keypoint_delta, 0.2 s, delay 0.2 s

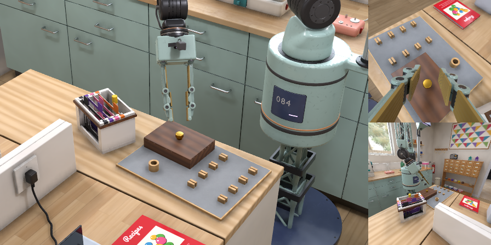R 8 1066 1596, 8 80 -60, -99 0 -13, 44. Base. Camera 1210, 1 57 82, 100 -2 0

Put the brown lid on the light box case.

R500547499500500501500500501 B500500500
